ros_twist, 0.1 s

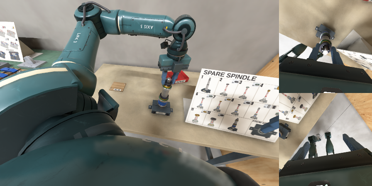R 387 -155 275, 0 0 -100, 0 -100 0, 110. L 421 212 229, 0 0 -100, 80 -60 0, 38. Base. Head 46 46. Camera 85 58 505, 48 50 -72, 72 -69 0

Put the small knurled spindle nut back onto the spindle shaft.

right_twist: {linear: {x: 0.000, y: 0.000, z: 0.000}, angular: {x: 0.00, y: 0.00, z: 0.00}}
right_gripper: {position: 0.110}
left_twist: {linear: {x: 0.000, y: 0.000, z: 0.000}, angular: {x: 0.00, y: 0.00, z: -2.16}}
left_gripper: {position: 0.028}
cmd_vel: {linear: {x: 0.000, y: 0.000}, angular: {z: 0.00}}
head: {pan: 0.00, tilt: 0.00}
